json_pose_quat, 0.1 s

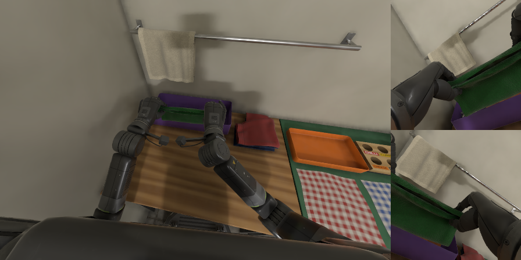R 477 -9 1020, 76 5 -64, 64 -5 76, 4, tips 16 32 125, 21 52 126, 8 51 126, -13 47 122, -28 88 109. L 482 177 1020, 75 -16 -64, -64 4 -77, 2, tips 15 -33 125, 21 -51 126, 1 -51 127, -13 -48 122, -28 -49 109. Base. Head 5 52. Camera 72 8 1419, 60 5 -80, 9 -100 0
{"right": {"position": [0.477, -0.009, 1.020], "rotation": [0.274, 0.647, 0.634, 0.323], "gripper": 0.004, "thumb": [0.016, 0.032, 0.125], "index": [0.021, 0.052, 0.126], "middle": [0.008, 0.051, 0.126], "ring": [-0.013, 0.047, 0.122], "little": [-0.028, 0.088, 0.109]}, "left": {"position": [0.482, 0.177, 1.020], "rotation": [0.253, -0.603, 0.675, -0.341], "gripper": 0.002, "thumb": [0.015, -0.033, 0.125], "index": [0.021, -0.051, 0.126], "middle": [0.001, -0.051, 0.127], "ring": [-0.013, -0.048, 0.122], "little": [-0.028, -0.049, 0.109]}, "base": [0.000, 0.000, 0.000], "head": [0.087, 0.906]}

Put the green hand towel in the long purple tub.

{"right": {"position": [0.492, -0.026, 1.020], "rotation": [0.277, 0.653, 0.628, 0.320], "gripper": 0.000, "thumb": [0.020, 0.070, 0.106], "index": [0.019, 0.030, 0.116], "middle": [0.005, 0.039, 0.120], "little": [-0.027, 0.088, 0.109]}, "left": {"position": [0.500, 0.161, 1.021], "rotation": [0.250, -0.597, 0.680, -0.344], "gripper": 0.000, "thumb": [0.020, -0.074, 0.106], "index": [0.019, -0.030, 0.116], "middle": [0.005, -0.038, 0.120], "ring": [-0.013, -0.047, 0.122]}}
